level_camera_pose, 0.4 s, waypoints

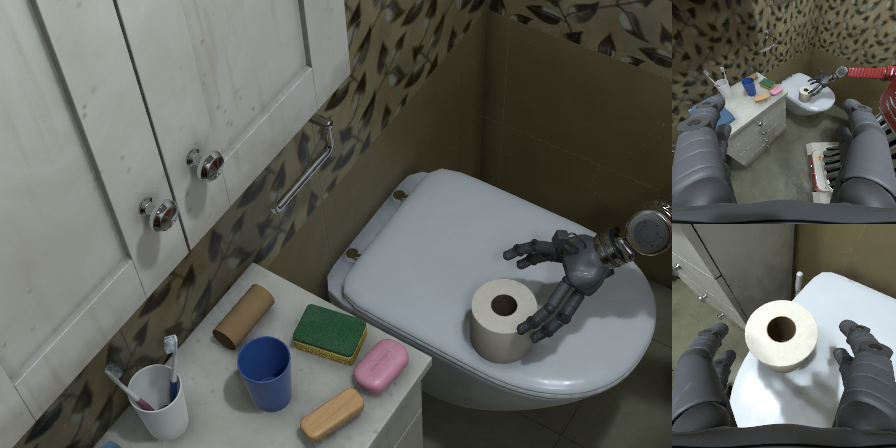R 189 1497 1005, -78 63 -4, -6 0 100, 125, tips 18 -70 147, 18 70 147, -18 70 147, -18 -70 147. L 101 1008 369, -17 43 89, 99 5 16, 126, tips 18 74 147, 18 -74 147, -18 -74 147, -18 74 147. Camera 1614, -6 79 61, 100 7 0
R547874501422563496494500600125t500500500i500500500m500500500r500500500 L525752342483543589599505516126t500500500i500500500m500500500r500500500

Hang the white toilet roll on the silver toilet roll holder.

R541888500422563495494500600118t500503500i500497500m500495501r500504501
